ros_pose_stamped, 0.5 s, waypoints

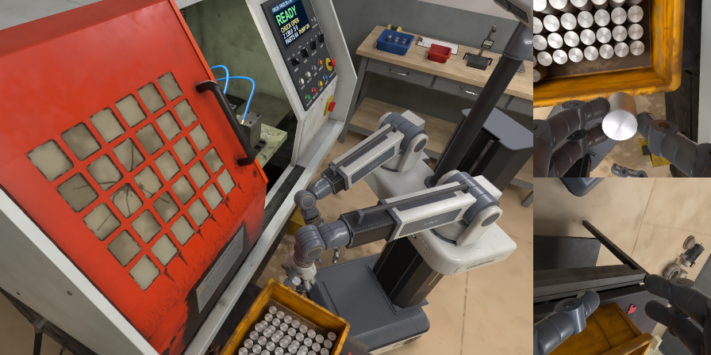R 388 62 824, -25 58 -78, -76 37 53, 36, tips 0 -27 145, 12 26 146, -12 26 147. L 565 160 925, -3 -10 -99, 53 -84 7, 19, tips 0 19 145, 12 -18 147, -12 -17 146. Camera 884 618 1862, -27 -68 -68, -95 31 8
right_pose: {position: {x: 0.3880, y: 0.0616, z: 0.8241}, orientation: {x: -0.450, y: 0.828, z: 0.332, w: 0.027}}
right_gripper: {position: 0.0365}
right_thumb: {thumb_x: 0.0000, thumb_y: -0.0273, thumb_z: 0.1453}
right_index: {index_x: 0.0115, index_y: 0.0262, index_z: 0.1465}
right_middle: {middle_x: -0.0115, middle_y: 0.0263, middle_z: 0.1466}
left_pose: {position: {x: 0.5652, y: 0.1602, z: 0.9252}, orientation: {x: 0.959, y: 0.277, z: -0.030, w: 0.044}}
left_gripper: {position: 0.0191}
left_thumb: {thumb_x: 0.0000, thumb_y: 0.0186, thumb_z: 0.1451}
left_index: {index_x: 0.0115, index_y: -0.0179, index_z: 0.1466}
left_middle: {middle_x: -0.0115, middle_y: -0.0173, middle_z: 0.1464}

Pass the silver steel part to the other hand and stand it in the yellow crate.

right_pose: {position: {x: 0.3587, y: 0.0652, z: 0.7558}, orientation: {x: -0.428, y: 0.846, z: 0.317, w: 0.001}}
right_gripper: {position: 0.0369}
right_thumb: {thumb_x: 0.0000, thumb_y: -0.0274, thumb_z: 0.1452}
right_index: {index_x: 0.0115, index_y: 0.0268, index_z: 0.1464}
right_middle: {middle_x: -0.0115, middle_y: 0.0268, middle_z: 0.1465}
left_pose: {position: {x: 0.5678, y: 0.2080, z: 0.8791}, orientation: {x: 0.929, y: 0.367, z: -0.044, w: 0.022}}
left_gripper: {position: 0.0045}
left_thumb: {thumb_x: 0.0000, thumb_y: -0.0023, thumb_z: 0.1362}
left_index: {index_x: 0.0115, index_y: 0.0000, index_z: 0.1396}
left_middle: {middle_x: -0.0115, middle_y: -0.0022, middle_z: 0.1404}
